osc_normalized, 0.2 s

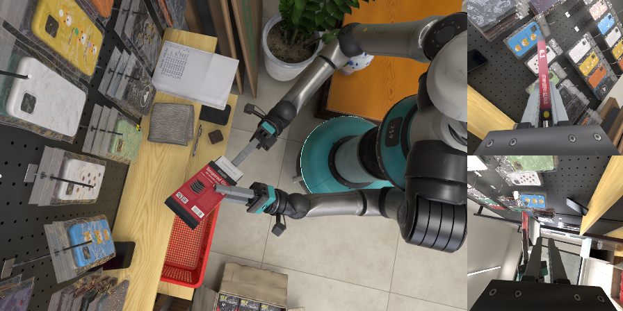R 413 129 119, 47 81 34, 17 30 -94, 12. L 438 213 209, 91 3 42, -33 -58 75, 16. Camera 391 213 1002, 3 -12 -99, -98 -22 -1

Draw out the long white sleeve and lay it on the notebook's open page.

[-0.001, -0.005, 0.010, -0.088, 0.056, 0.000, 0.70, 0.018, 0.037, -0.043, -0.135, 0.075, 0.000, 0.99]
